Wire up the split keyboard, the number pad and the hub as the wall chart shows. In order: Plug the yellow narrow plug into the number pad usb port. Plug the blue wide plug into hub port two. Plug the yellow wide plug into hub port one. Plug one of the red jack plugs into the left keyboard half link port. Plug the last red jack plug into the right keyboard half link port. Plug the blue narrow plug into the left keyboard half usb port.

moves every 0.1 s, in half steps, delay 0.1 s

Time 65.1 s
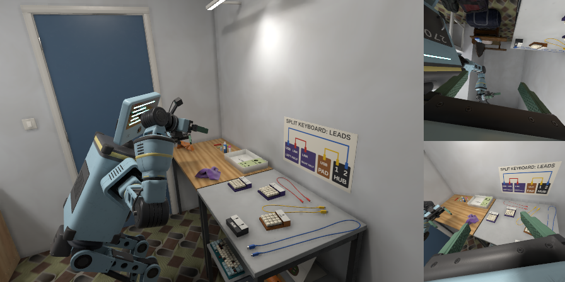C518 R479564477557542571578499438110e443609403 L444615586517532407598489514110e379651644

hold
R500494500 L500494500
R498482498e495482497 L500480500e498480500
R497466497e493466495 L498464498e496462499
R497452497e488452494 L498450498502500498500e498450498
R498446498e482444492 L500448500e500448498
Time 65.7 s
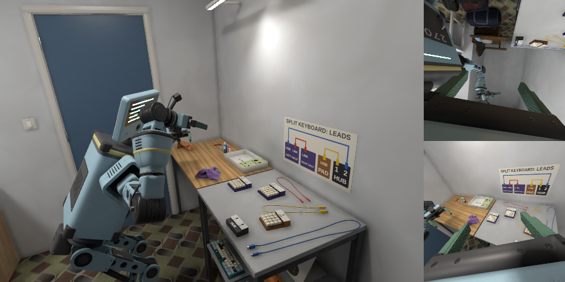C518 R479559477557542571578499438110e442605403 L443609586517532407598489514110e379646644

R500450500502500500500e484448493 L500450500e500450498
R500458500502500498500e488458494 L500458500e497456497
R500462500e491460496 L500464500e495458497
R500460500e490456494 L500462500e495456497
R502462502e490456494 L500462500e493456495
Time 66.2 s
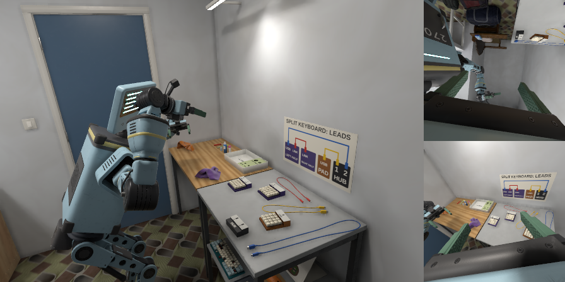C518 R478546477557541571578499438110e438592401 L443597586517532407598488514110e378634644

R502472502500500502500e499466496 L502474500e490462494
R505490503498500502500 L502490502498500502500
L502502502
hold
hold
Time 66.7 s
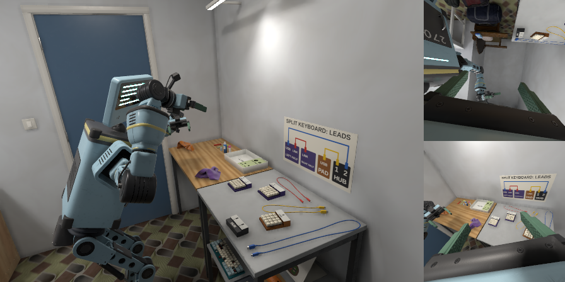C518 R479542477557542571578499438110e437585400 L444593586516531407599490514110e377627643

hold
L500498500
B502499496
B506496487
B511492476
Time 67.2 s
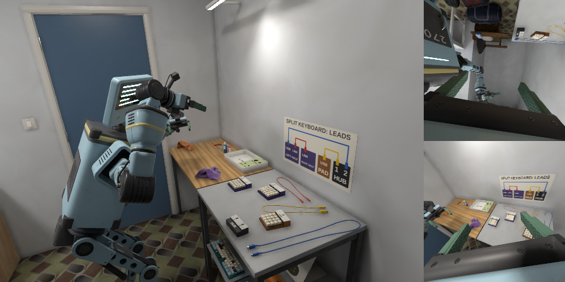C518 R479542475558542570577499436110e436584399 L445593585515531406599489512110e380626642

B516488466
B521485456
B525482447
B528480439
B531477432
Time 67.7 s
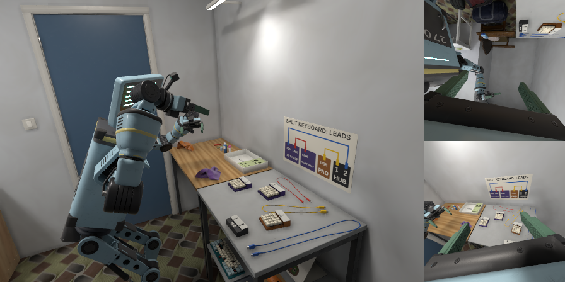C518 R485542452569542559565499424110e429585384 L470593566499531405599489495110e415626634

B533475426
B535473423
B536473421
B536472419
B536472420
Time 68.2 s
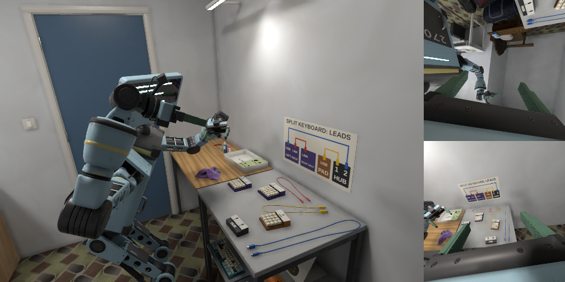C518 R484542413583542537541499409110e411585363 L503593526472531409594490467110e469626606

B535473423
B533475426
B531477431
B528479438
B525482446
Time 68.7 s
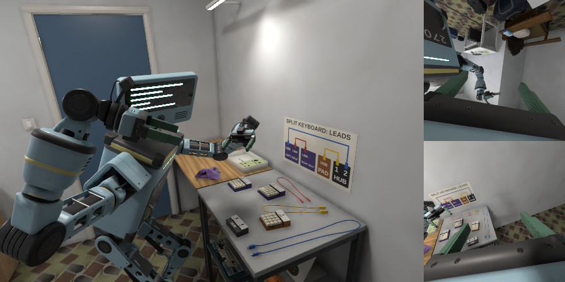C518 R474542380589542516517499402110e394585351 L520593485450532419583490445110e504626575

B521485455
B517489464
B512492474
B507495485
hold
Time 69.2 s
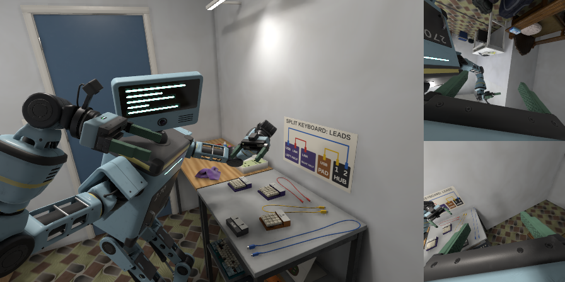C518 R466542363591542503503499400110e380585345 L525593460440532427574490434110e524626549

hold
hold
hold
hold
hold
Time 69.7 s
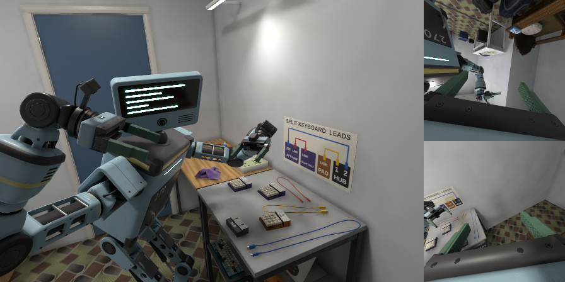C518 R465542362591542503503499400110e379584345 L525593460439532427574489434110e525626548

hold
hold
E504501
E520506
E547514
E579524
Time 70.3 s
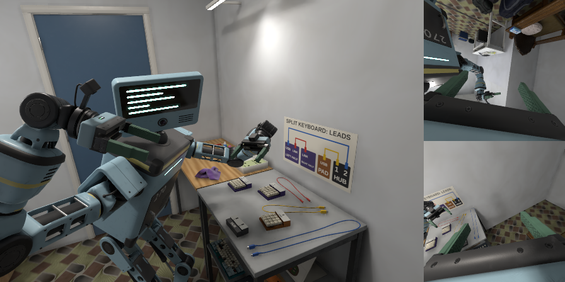C518 R465542362591542502503499400110e379584345 L525593460439532427574489434110e525626548

E610533
E634541
E652546
E660548
E659548
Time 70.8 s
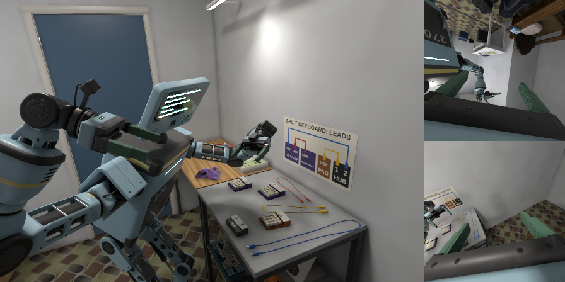C518 R465542362591542502503499400110e379584345 L525593460439532427574489434110e525626548

E648544
E629539
E603531
E570521
hold
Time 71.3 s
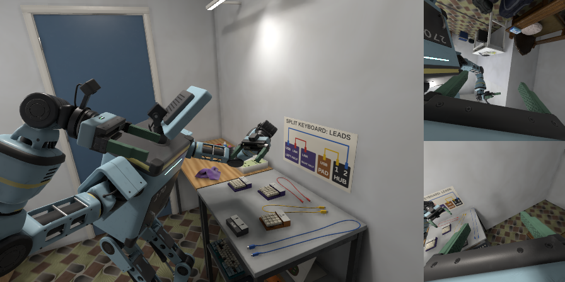C518 R465542362591542502503499400110e379584345 L525593460439532427574489434110e525626548

hold
hold
hold
hold
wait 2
L513508505502498501460
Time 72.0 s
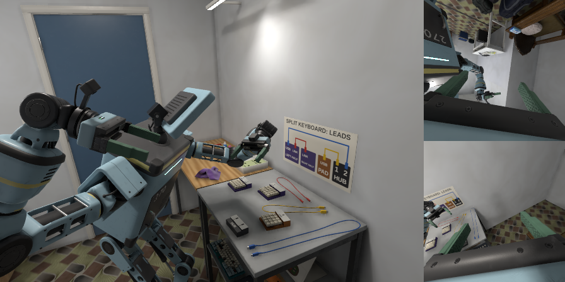C518 R465542362591542502503499400110e379584345 L525593460439532427574489434110e525626548

L530520511506496500460
L559538520514488502460
L582552528523478501460
L601566534532466501460
L610572538538458503467
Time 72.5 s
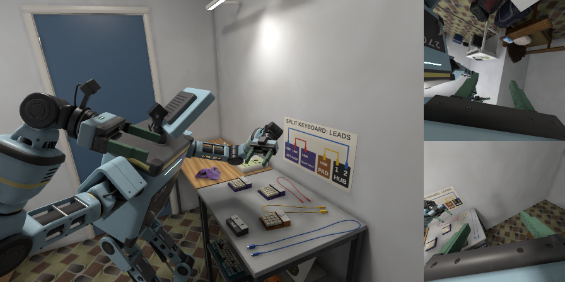C518 R465542362591542502503499400110e379584345 L542604466451543424584500446053e525624553

L614574539542448504500
L616572540544442503500
L616572540540434502500
L616570540536430502500
L613570541532426501500
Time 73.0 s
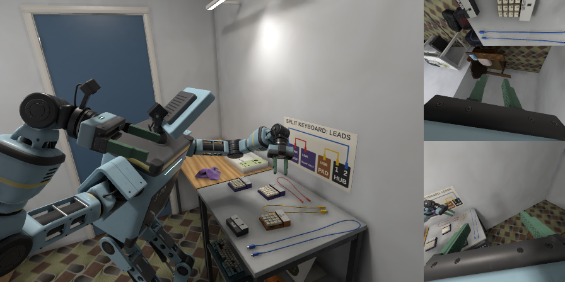C518 R465542362591542502503499400110e379584345 L570621475485567428599515494034e526619559

L612566543529424499500
L610566542523422497500
L612566543518422493500
L612568543512422488500
L612570543508422486500
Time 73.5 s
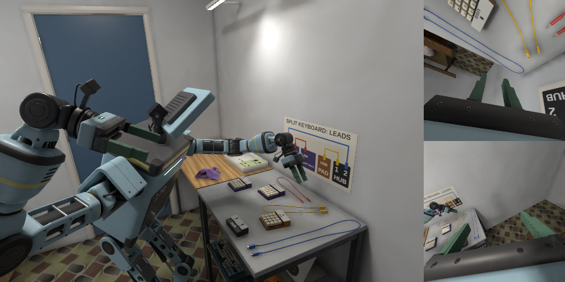C518 R465542362591542502503499400110e379584345 L600639487531581450579508561034e526617561

L608574543503428484500
L604576542499434482500
L591586536497442481500
L573590527497452481500
L545586517497466486500
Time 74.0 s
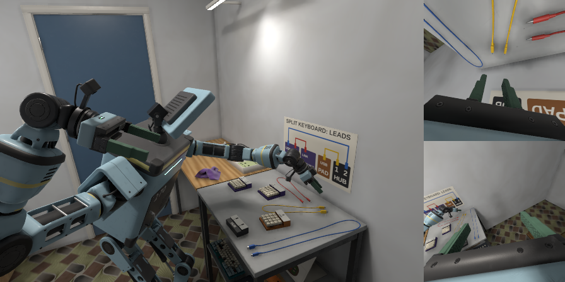C518 R465542362591542502503499400110e379584345 L629663499565574482526500596034e526623547

L521576507498480490500
L508556501498490495500
L501536498
L499516497
hold
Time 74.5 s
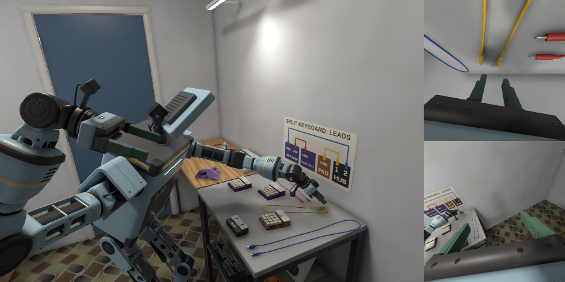C518 R465542362591542502503499400110e379584345 L632676500570571488517500599034e525628541

L501500498
hold
hold
L497510501500500500481
L494520504
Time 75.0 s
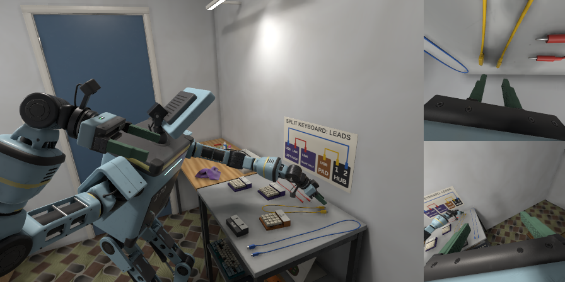C518 R465542362591542502503499400110e379584345 L632676500570571488517500599026e525628540

L493530506
L494532504500502500500
L497532501
L498526499
L498518499
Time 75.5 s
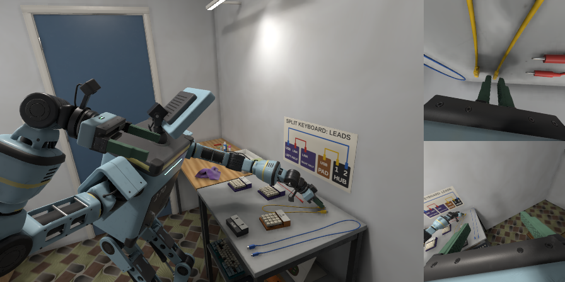C518 R465542362591542502503499400110e379584345 L631684501569571487518500598015e524631539

L499512502
hold
L500502500
L500502500500500500485
hold
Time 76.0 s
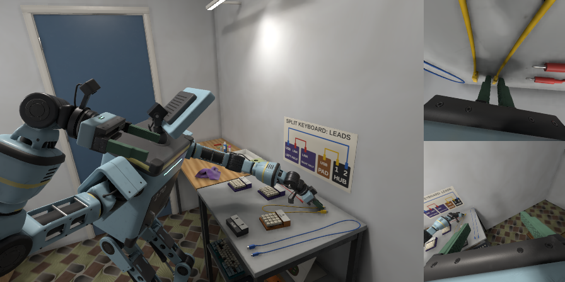C518 R465542362591542502503499400110e379584345 L631686501570571487518500598015e523632539

hold
hold
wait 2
L501486498
L501468498502500501500
L502436501510506498500
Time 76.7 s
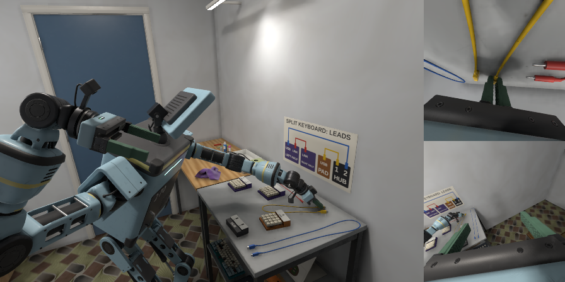C518 R465542362591542503503499400110e379584345 L631683501570571488518500598006e524631540

L498414499519516497500
L490402498535532495500
L481410494550544495500
L468428489559550494500
L457444484561550495500
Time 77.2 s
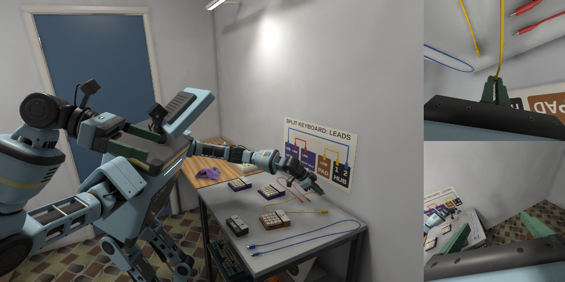C518 R465542362591542503503499400110e379584345 L628662500570571491541470586006e526624549

L447464482560550497500
L443476480560552497500
L443486480559552499500
L443492480561552500500
L443496480561550500500
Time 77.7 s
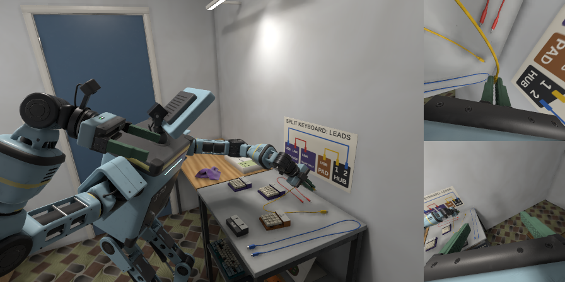C518 R465542362591542503503499400110e379584345 L611654495570571499570432523006e527615557

L442498478560550501500
L444500479559550503500
L443502480559550503500
L441504480559550505500
L439506479559550505500
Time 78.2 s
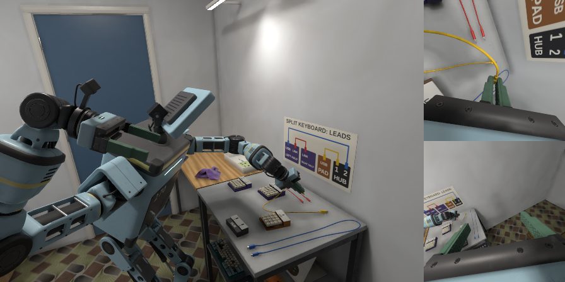C518 R465542362591542502503499400110e379584345 L596654489570571506565440453006e528610557

L438508478560550508500
L434512477560550508500
L431518473560550508500
L430528475557548509500
L443546480546540509500
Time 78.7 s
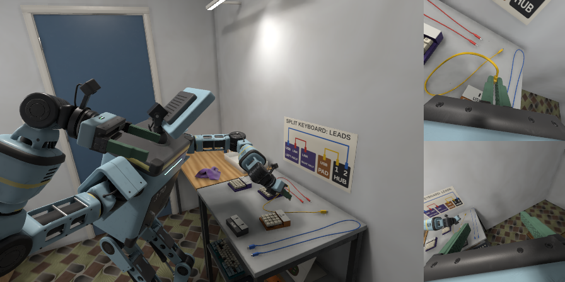C518 R465542362591542502503499400110e379584345 L578658483570571512533484407006e529605551

L464556487534528508500
L483552495517514505500
L494534498506506502500
L498518499
hold
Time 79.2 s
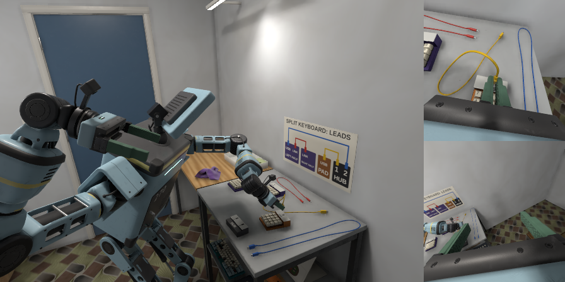C518 R465542362591542502503499400110e379584345 L573669481569571514520500402006e529608547

hold
hold
L504506502
L506514502500502500500
L506520502500504500500
L506522502498504499500
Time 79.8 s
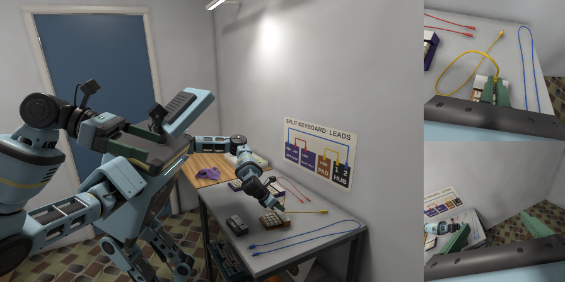C518 R465542362591542502503499400110e379584345 L574672482569571513518500402006e529609547

L504520502
L501518503
L500514500
L500514500
L498516499
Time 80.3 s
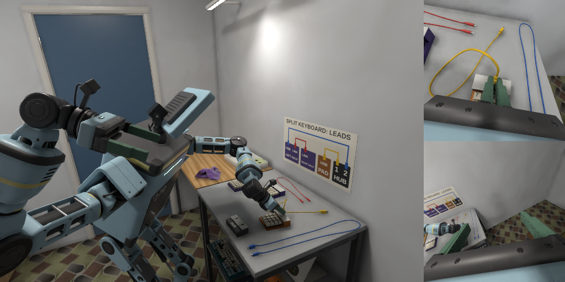C518 R465542362591542502503499400110e379584345 L574675482570570512518499402006e529611547

L500520500
hold
hold
hold
L500520500
L500526500
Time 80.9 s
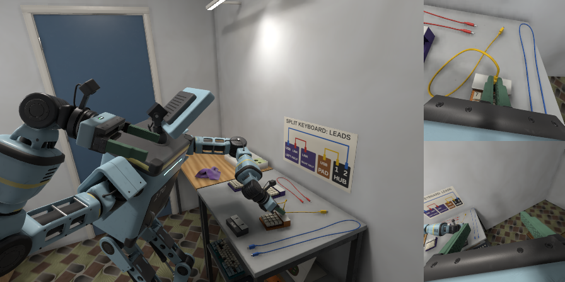C518 R465542362591542503503499400110e379585345 L574676482571570512518499402006e529612547

hold
hold
L500516500
L500510500
L500502500
L500496500
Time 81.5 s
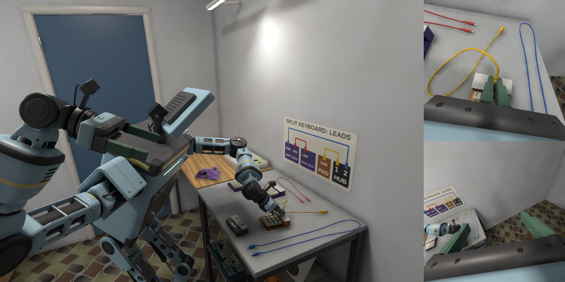C518 R465542362591542502503499400110e379585345 L574676482570570512517499402006e529612547

L500494500
hold
hold
hold
hold
L500500500
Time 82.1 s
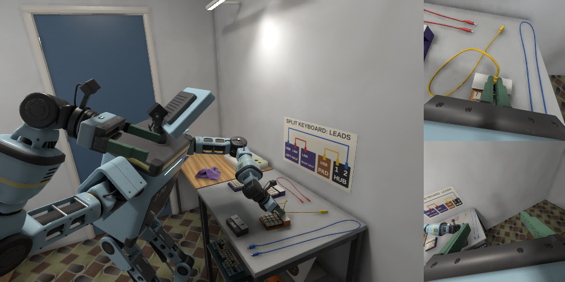C518 R465542362591542502503499400110e379584345 L574676482569571512517499402006e529611547

L500504500501500498528
hold
hold
hold
L498500499
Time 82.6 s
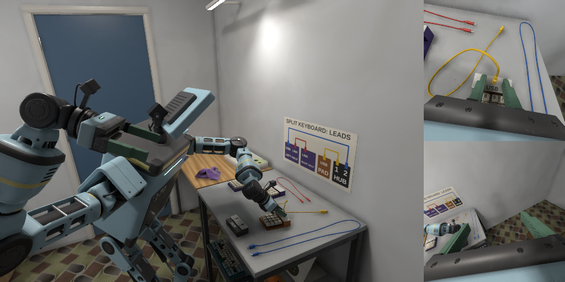C518 R465542362591542502503499400110e379584345 L574676482570571512517499402034e529612547

L490492498
L480478496
L468460493499500502500
L459446489500500504500
L460438481497500516500
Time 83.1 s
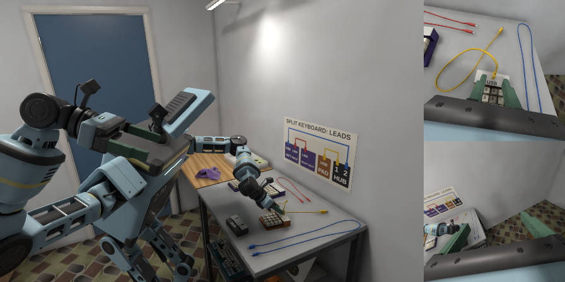C518 R465542362591542503503499400110e379584345 L569670481569571512517499401034e529610548

L465438470491500531500
L455452453488498549500
L440468436487498562500
L431482427484498569500
L429494427482498573500
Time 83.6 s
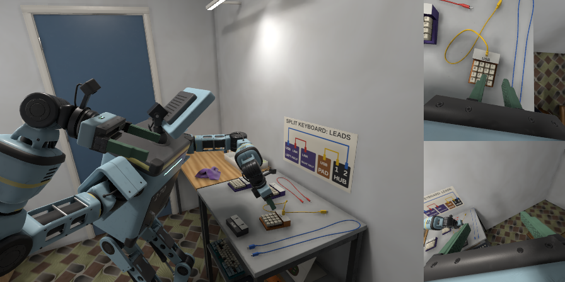C518 R465542362591542502503499400110e379584345 L554657467530595503519497402034e530603542

L429504427482498575500
L431508428484498574500
L430514429484498574500
L429522431485498572500
L437542439488498571500
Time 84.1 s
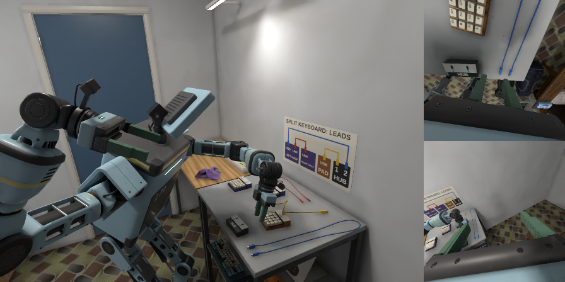C518 R465542362591542502503499400110e379584345 L537659450469595490523497403034e528611529

L448562452488498564500
L469574472491498548500
L486570487495500528500
L494552498499500513500
L500534500
